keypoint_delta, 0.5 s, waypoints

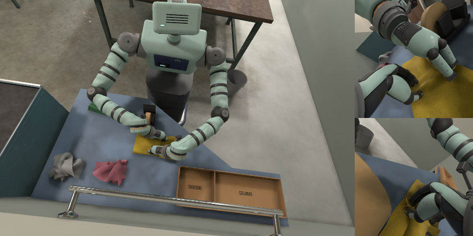R -1 862 284, 0 100 0, 99 0 -12, 16, tips 13 27 103, 18 54 104, 3 57 104. L -11 863 209, 0 100 6, 99 1 -12, 18, tips 13 -26 103, 18 -56 105, 4 -58 104. Base. Camera 875, 10 90 43, 99 -11 0

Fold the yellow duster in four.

R500502500487501502511501499t499492502i500506501m500503501 L500503500510499499492500501t499507502i500496501m499499501
